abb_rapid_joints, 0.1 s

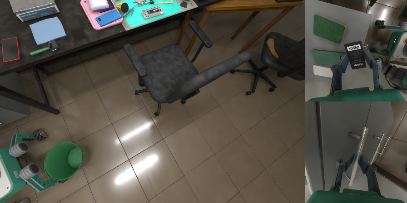R joints 65 -8 51 75 -150 -71 37, 465 28 25, 64 -9 -77, -76 10 -64, 13. L joints 93 -8 59 65 -72 -63 -5, 521 -62 217, 0 0 -100, -96 -28 0, 41. Torso joints 213. Base. Camera -406 -880 895, 19 -27 -94, -61 -79 10
T_ROB_R: MoveAbsJ [65.1,-8.1,51.2,75.2,-150.5,-71.4,36.8], vmax, fine, tool0;
T_ROB_R: g_MoveTo 13.0;
T_ROB_L: MoveAbsJ [93.4,-8.3,58.8,65.1,-72.3,-63.1,-5.5], vmax, fine, tool0;
T_ROB_L: g_MoveTo 41.5;
Set_torso [213.4];
Set_base [0.0,0.0,0.0];

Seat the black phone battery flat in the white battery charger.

T_ROB_R: MoveAbsJ [65.2,-8.1,51.0,75.2,-150.6,-71.3,36.7], vmax, fine, tool0;
T_ROB_R: g_MoveTo 34.5;
T_ROB_L: g_MoveTo 29.4;
